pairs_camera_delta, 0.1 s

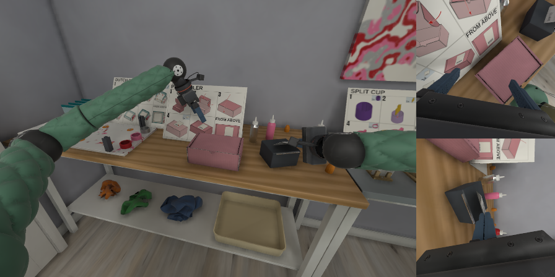R 317 14 622, -4 -7 100, -7 -100 -7, 0. L -41 -105 765, 41 73 55, 33 44 -83, 110. Base. Camera 448, 0 -88 -47

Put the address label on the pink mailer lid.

R: position x=-3 y=-2 z=+0 rotation rx=+0.1 ry=+0.0 rz=+0.0 grip=-1 | L: position x=+0 y=+0 z=+0 rotation rx=+0.0 ry=+0.0 rz=-0.1 grip=+1 | base forward=+0 left=+0 turn_left=+0.0
